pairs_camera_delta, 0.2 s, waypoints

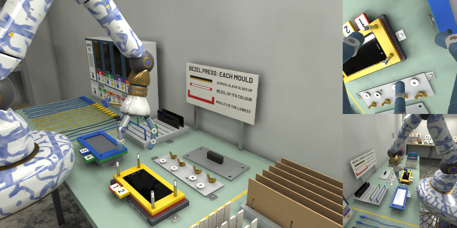R -127 90 814, -15 98 10, 33 -4 94, 109, tips 0 -63 147, 54 31 147, -53 31 147. Base. Camera 473, -2 -94 -35

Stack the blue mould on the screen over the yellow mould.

position x=-22 y=-1 z=+16 rotation rx=+3.5 ry=-7.8 rz=-3.6 grip=+30 thumb thumb_x=+0 thumb_y=-15 thumb_z=-1 index index_x=+13 index_y=+7 index_z=-1 middle middle_x=-14 middle_y=+7 middle_z=-1 | base forward=+0 left=+0 turn_left=+0.0
